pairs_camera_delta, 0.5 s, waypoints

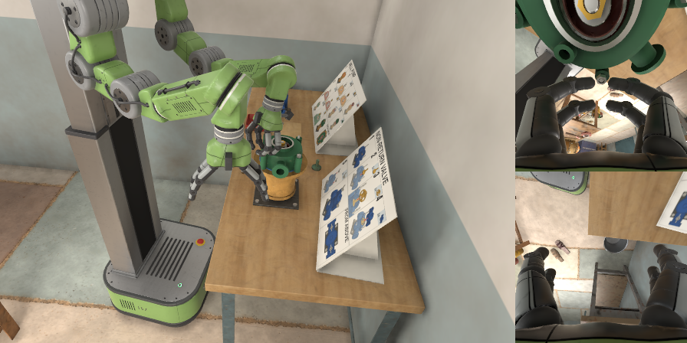R -66 47 787, -5 79 61, 100 1 7, 126, tips 18 -82 142, 18 82 142, -18 82 142, -18 -82 142. L 6 -61 1069, -24 83 50, 54 54 -65, 16, tips 19 16 130, 18 -16 131, -18 -15 130, -18 15 130. Base. Camera 836, 5 -78 -62

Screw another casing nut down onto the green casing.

R: position x=+0 y=+0 z=+0 rotation rx=-0.1 ry=+0.0 rz=+0.0 thumb thumb_x=+0 thumb_y=-1 thumb_z=+0 index index_x=+0 index_y=+0 index_z=+0 middle middle_x=+0 middle_y=+0 middle_z=+0 ring ring_x=+0 ring_y=+0 ring_z=+0 | L: position x=+17 y=+6 z=-5 rotation rx=+2.6 ry=-52.4 rz=-40.6 grip=-1 thumb thumb_x=+0 thumb_y=-1 thumb_z=+0 index index_x=+0 index_y=+0 index_z=+0 middle middle_x=+0 middle_y=+0 middle_z=+0 ring ring_x=+0 ring_y=+0 ring_z=+0 | base forward=+0 left=+0 turn_left=+0.0
